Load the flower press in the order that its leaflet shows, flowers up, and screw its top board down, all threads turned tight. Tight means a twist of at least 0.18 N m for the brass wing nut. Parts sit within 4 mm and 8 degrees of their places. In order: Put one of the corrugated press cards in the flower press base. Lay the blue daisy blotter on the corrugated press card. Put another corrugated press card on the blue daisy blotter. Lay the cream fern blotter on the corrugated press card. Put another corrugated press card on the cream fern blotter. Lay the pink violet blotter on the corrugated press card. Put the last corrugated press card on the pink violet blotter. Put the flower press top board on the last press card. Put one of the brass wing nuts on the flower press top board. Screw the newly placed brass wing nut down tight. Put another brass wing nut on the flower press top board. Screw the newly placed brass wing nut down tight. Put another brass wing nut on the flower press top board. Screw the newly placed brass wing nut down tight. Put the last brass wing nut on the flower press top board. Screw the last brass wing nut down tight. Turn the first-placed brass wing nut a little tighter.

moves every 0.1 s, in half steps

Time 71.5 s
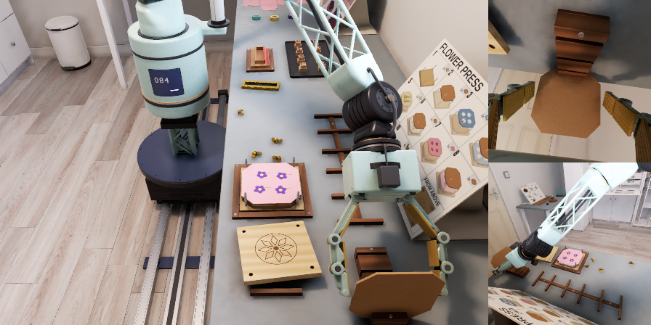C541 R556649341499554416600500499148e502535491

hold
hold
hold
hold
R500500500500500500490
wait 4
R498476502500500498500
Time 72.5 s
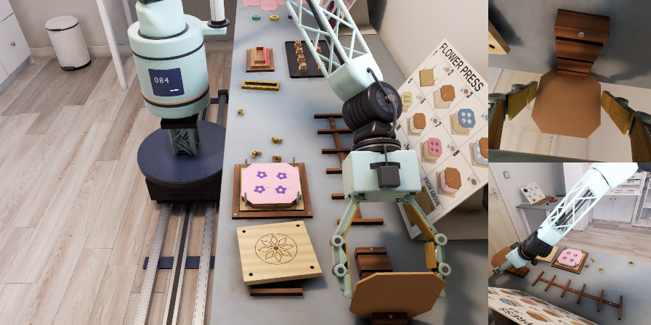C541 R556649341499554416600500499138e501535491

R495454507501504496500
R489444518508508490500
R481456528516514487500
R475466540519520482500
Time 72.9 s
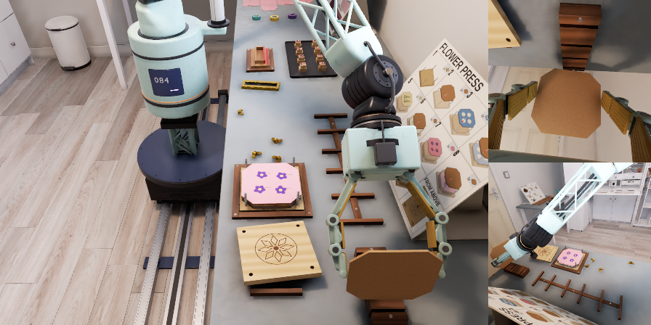C541 R553639344498557418600493493139e499525494

R473478546522522479500
R470486551524524479500
R468490551526524478500
R468496553527522480500
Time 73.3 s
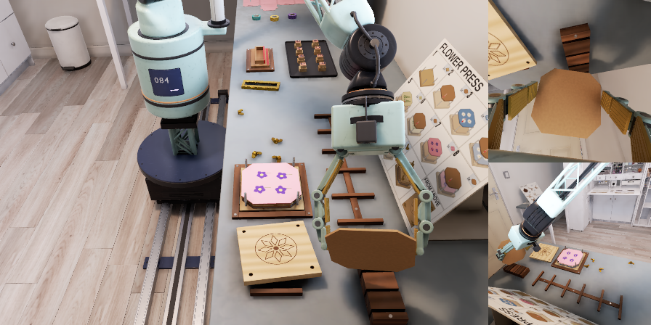C541 R547635354496569428594479475139e494514498

R468498553527522480500
R468498553526524478500
R466500554528522478500
R468502551528522478500
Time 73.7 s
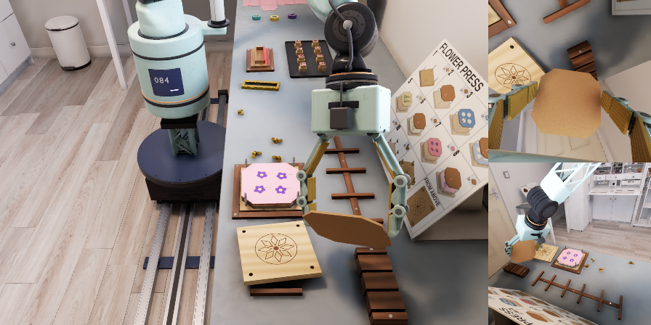C541 R540634367498581442583469454139e488505501

R470502551528522478500
R470504551528522478500
R468504553528520478500
R470506553528520478500
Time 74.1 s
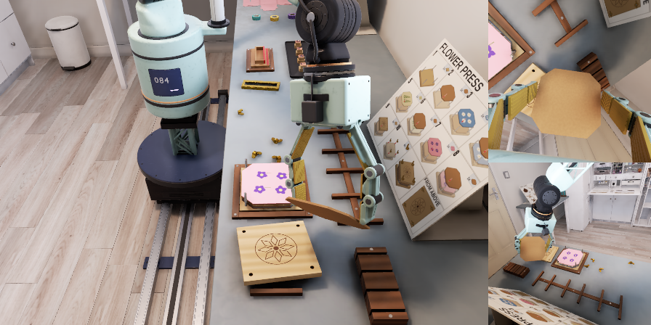C541 R533635378504590456569466436138e481498502

R470504551528520476500
R470508551528520476500
R472508551526520476500
R470506551526520476500
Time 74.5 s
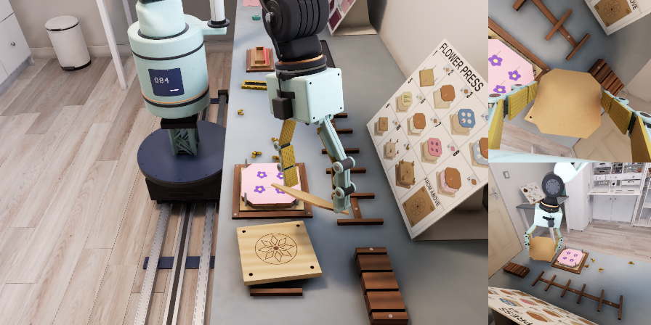C541 R528636388512594469554467422138e472492502

R470508551528520476500
R470508551528520476500
R472510551528520476500
R470510551525520474500
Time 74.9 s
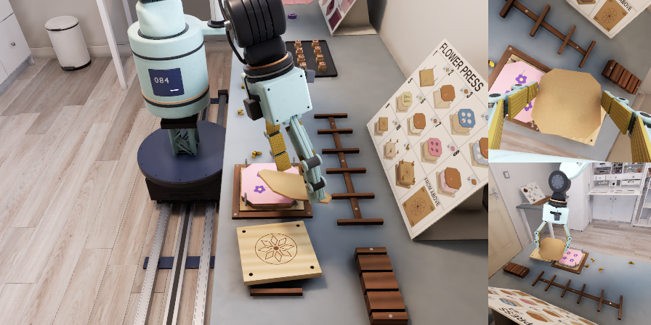C541 R521637399524595482535474410138e463488502

R472510551525520474500
R472512551525520474500
R471514549525520474500
R472514551525520474500
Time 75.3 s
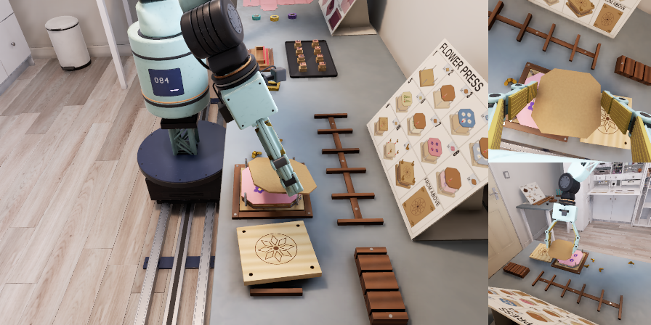C541 R514640411541591493513486402138e453485501

R471514549523518475500
R475514540520516480500
R482512530517514482500
R489510518512508489500
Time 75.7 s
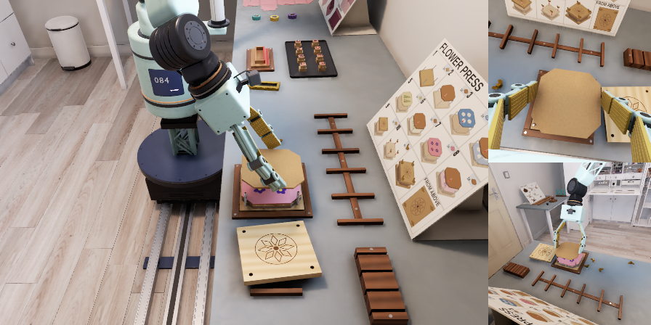C541 R510643419553585498500498400138e445484499

R494506511507504493500
hold
R498502500502500500500
hold
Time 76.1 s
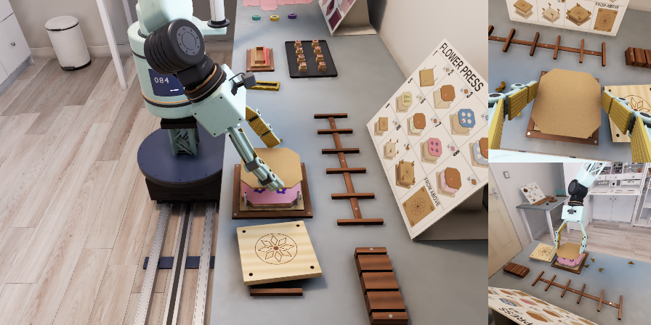C541 R509643420554584499499500400138e444485498

hold
R500512502499500496500
R498524502499500494500
R498532500
